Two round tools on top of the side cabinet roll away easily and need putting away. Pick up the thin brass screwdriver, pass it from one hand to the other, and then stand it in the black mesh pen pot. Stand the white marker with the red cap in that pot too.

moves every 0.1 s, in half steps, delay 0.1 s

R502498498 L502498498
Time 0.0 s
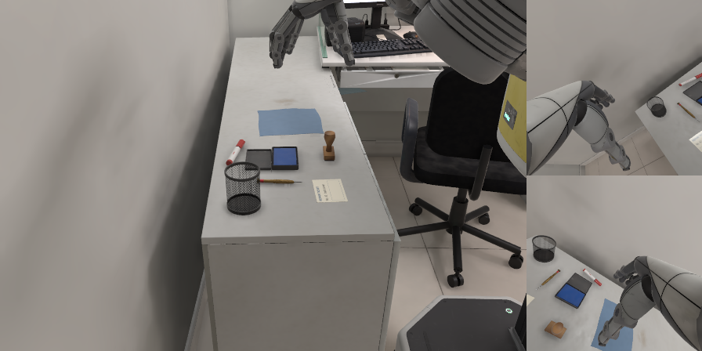C530 R531586561500600500400500505104t509490633i525612635m507613635r489613631e613574619 L522561457500600500600500495104t509510633i525388635m506387635r489387631e556525370

Ri499500500m500498500
Ri497500500m499479498r500489501
Ri494500500m498453484r499455493
Ri493500499m500442458r499437468
Rm501459454r500448443
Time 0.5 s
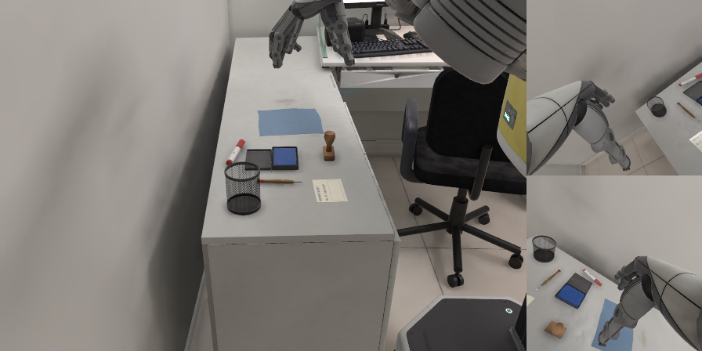C530 R531586561500600500400500505087t509490633i520612635m505575626r488581629e613574619 L522561457500600500600500495104t509510633i525388635m506387635r489387631e556525370

Rm502483468r500477450
Rr501495477
Rm500499493r501499493
Rm500500495r501500497
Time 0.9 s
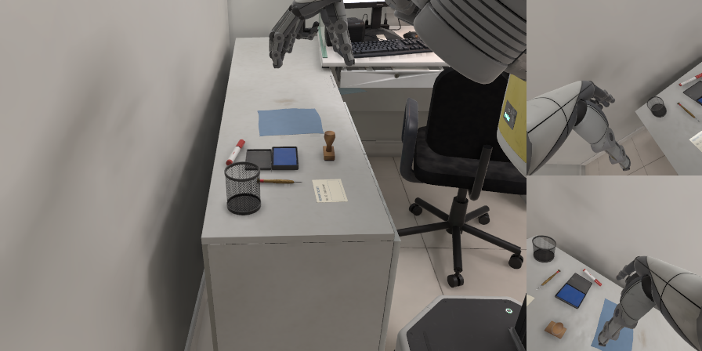C530 R531586561500600500400500505073t509490633i517612634m507547585r488543574e613574619 L522561457500600500600500495104t509510633i525388635m506387635r489387631e556525370

hold
hold
Li499500500m500502500
Li497500500m499521498r499511501
Li494500500m499547484r499545493
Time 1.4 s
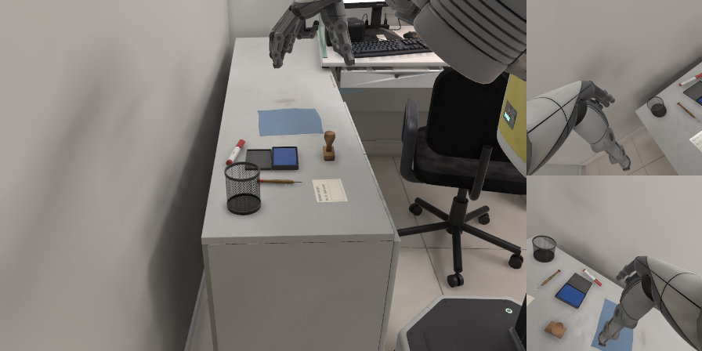C530 R531586561500600500400500505073t509490633i517612634m507547580r489543571e613574619 L522561457500600500600500495104t509510633i524387635m506389635r489387631e556525370

Li493500500m500558458r500563468
Lm501541454r501553444
Lm501517468r502524451
hold
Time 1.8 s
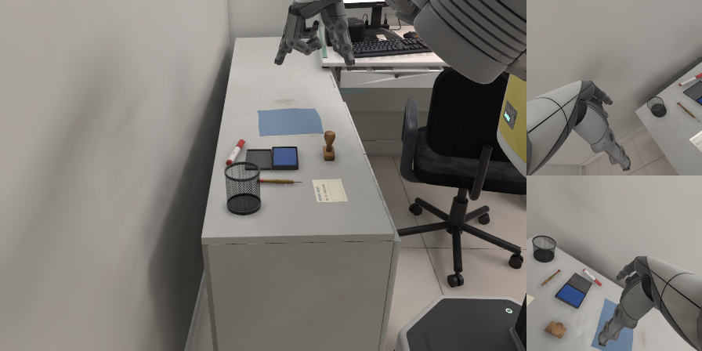C530 R531586561500600500400500505073t509490633i517612634m507547580r489543571e613574619 L522561457500600500600500495074t509510633i517389635m506452591r489456587e556525370

Lm500501493r500500492
Lm500500495r500499497
hold
hold
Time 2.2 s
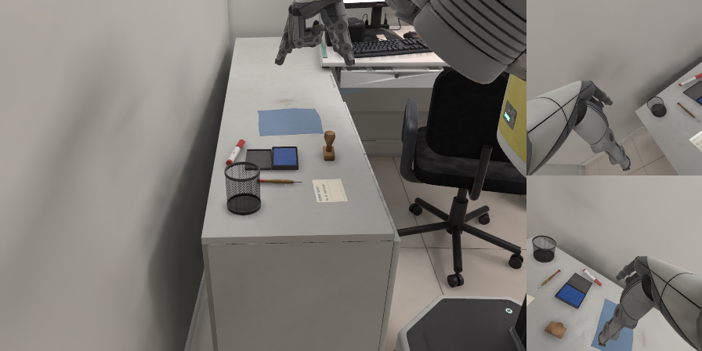C530 R531586561500600500400500505073t509490633i517612634m507547580r489543571e613574619 L522561457500600500600500495073t509510633i517389635m506453581r489456571e556525370

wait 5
R495502481500494500500t501504501i500492502
R487510462500486500500t501508501i499489502
R475518441500476500500t502510500i500487501
R469524430500470500500t502510500i500489499
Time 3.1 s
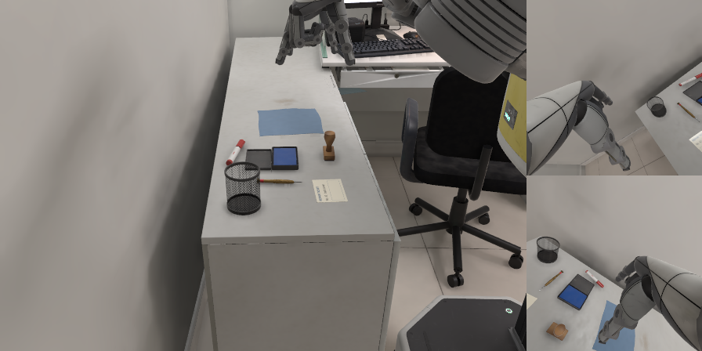C530 R530587558500600500400500501066t509494634i516605636m507547580r489543571e609575617 L522561457500600500600500495073t509510633i517389635m506453580r489456571e556525370

R471528428500464502500t502510500i500490496
R474532433500462502500t502510496i500490493
R477534441500462502500t503510493i500491491
R478536447498462500500t502510490i500491492
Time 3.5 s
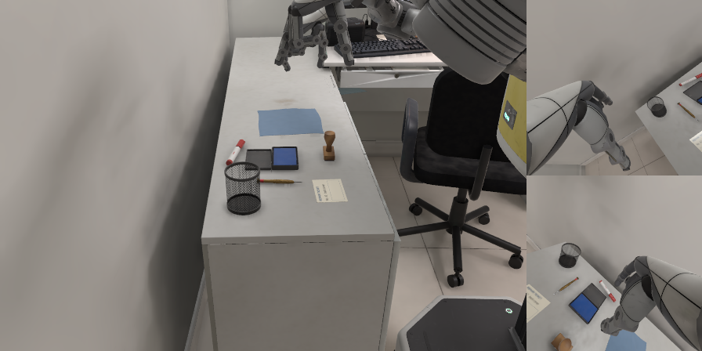C530 R524592546500600500402500480047t511506634i516592633m507547580r489543571e598582612 L522561457500600500600500495073t509510633i517389635m506453580r489456571e556525370

R480540453498460500500t502509492i500491495
R482542454498460500500t502510495i501490498
R484542458500462502500t502508498i501494500
R487544462500462502500i501495500
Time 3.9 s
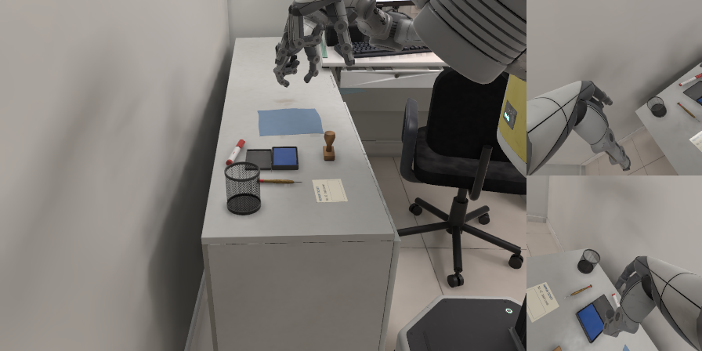C530 R519602534501600500413501451025t515521623i517577624m507547580r489543571e592589608 L522561457500600500600500495073t509510633i517389635m506453580r489456571e556525370

R487546464498462500500t501504500i501496500
R486546466498462500500t500504500
R486548468500462500500i500498500
R489550470500462500500t500501500
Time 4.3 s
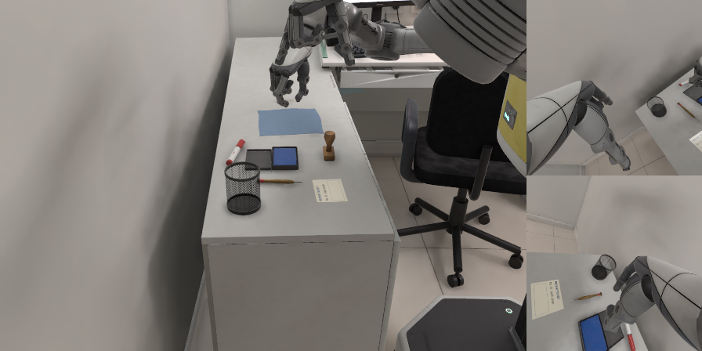C530 R516611526500600500430500429016t516527622i518572624m507547580r489543571e588596604 L522561457500600500600500495073t509510633i517389635m506453580r489456571e556525370

R489550470498462500500t500503499i500495498m500500499r500500499
R489552470498462502500t500501500i500499500m500501500r500501500
R489556470500462502500t500502500i500499500r500501500
R489560470500460500500i499502501m500500501r500500501
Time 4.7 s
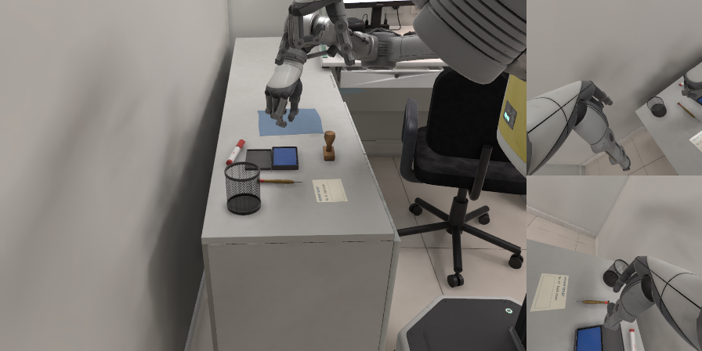C530 R513622520500600500452500413012t516530622i518569623m507547580r489543571e584601599 L522561457500600500600500495073t509510633i517389635m506453580r489456571e556525370

R489566470500460500500i500501500
R489572471500462500500i500501500
R492578475500466502500
R495580483500470502500
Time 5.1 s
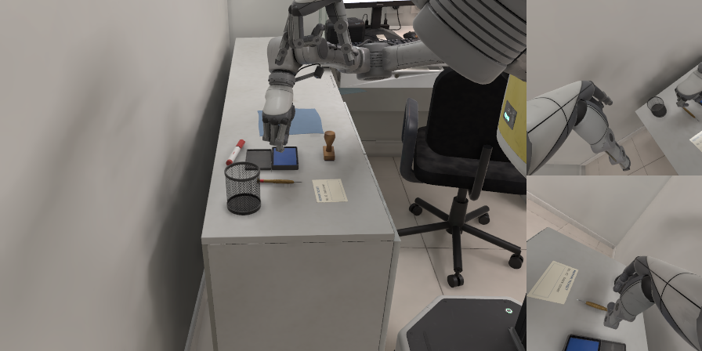C530 R510636515500600500478500402012t516530622i518571624m507547581r489544572e579607592 L522561457500600500600500495073t509510633i517389635m506453580r489456571e556525370

R498568490500480500500
R501546496500490500500
R502522500
R502506500
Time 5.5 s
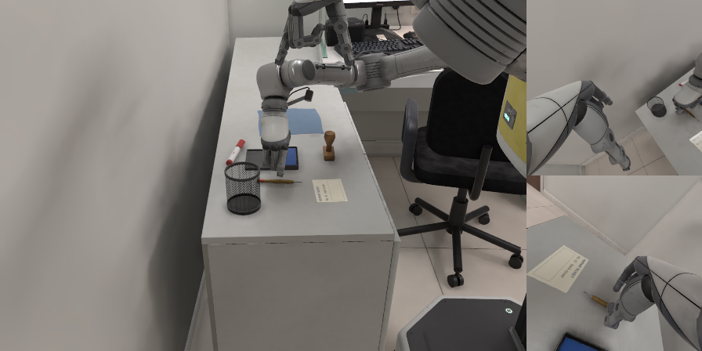C530 R509651512501600500493500400012t516530622i518571624m507547581r489544572e578613587 L522561457500600500600500495073t509510633i517389635m506453580r489456571e556525370

hold
hold
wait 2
R504496499
hold
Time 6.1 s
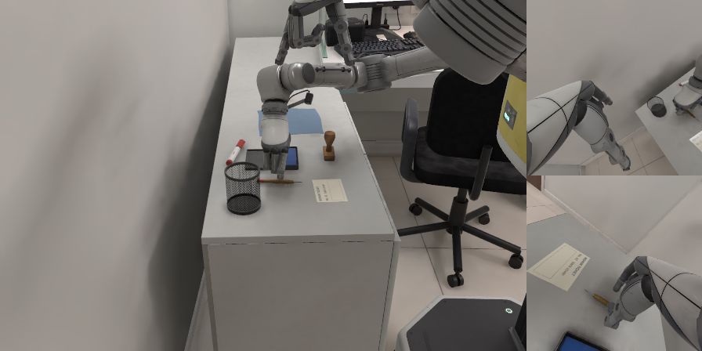C530 R509652512500600500494500400012t516530622i518571624m507547581r489544572e578613587 L522561457500600500600500495073t509510633i517389635m506453580r489456571e556525370

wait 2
R502500498
R502502498
R502506500
R502508500500498500500
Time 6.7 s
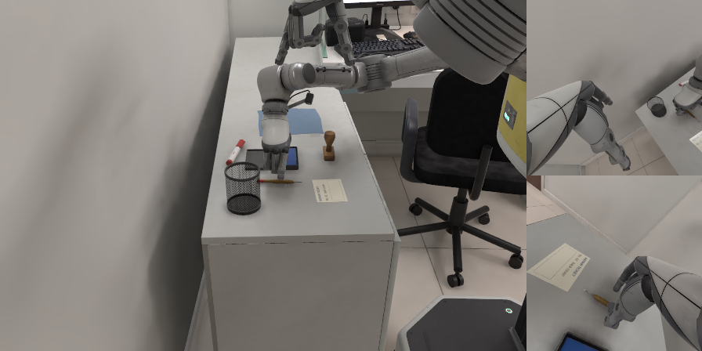C530 R509652512500600500493500400012t516530622i518571624m507547581r489544572e578613587 L522561457500600500600500495073t509510633i517389635m506453580r489456571e556525370

R500510500
R500510500
R502510500
R502510500
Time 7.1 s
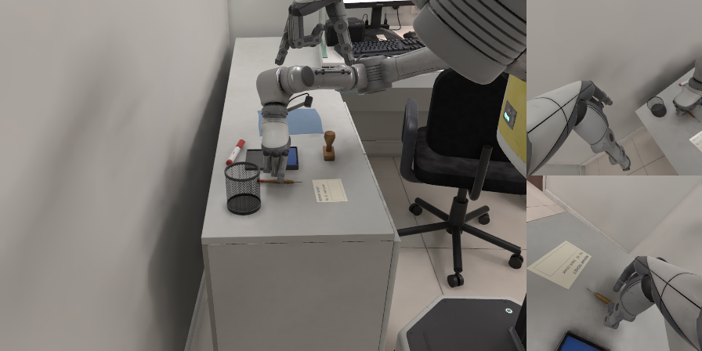C530 R509654512500600500494500400012t516530622i518571624m507547581r489544572e578614587 L522561457500600500600500495073t509510633i517389635m506453580r489456571e556525370

R502510500
R500508500
R502508500
R502508498
